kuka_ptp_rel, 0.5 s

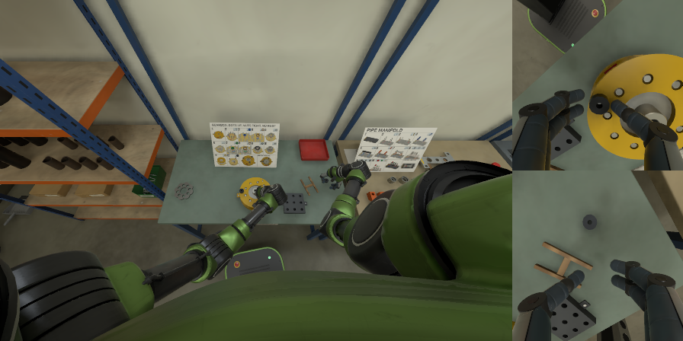R joints 47 13 69 40 -85 84, 444 -509 918, 0 0 -100, -71 -70 0, 35, tips 0 -27 146, 12 25 147, -12 26 147. L joints -54 14 67 -39 -83 -85, 404 -113 909, -3 0 -100, 81 58 -2, 35, tips 0 27 145, 12 -26 146, -12 -26 147. Torso joints 839. Base. Head -11 60. Camera 99 -16 1828, 49 -9 -87, -19 -98 0

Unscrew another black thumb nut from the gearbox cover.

R: PTP_REL {A1 0.04, A2 0.13, A3 -0.24, A4 0.02, A5 0.04, A6 -0.08}
R: GRIP(34.7)
L: PTP_REL {A1 5.83, A2 -7.28, A3 8.48, A4 24.05, A5 28.62, A6 -57.92}
L: GRIP(29.7)
L: SET_thumb({thumb_x 0.0, thumb_y -4.9, thumb_z 0.0})
L: SET_index({index_x 0.0, index_y 3.8, index_z 0.0})
L: SET_middle({middle_x 0.0, middle_y 5.1, middle_z 0.1})
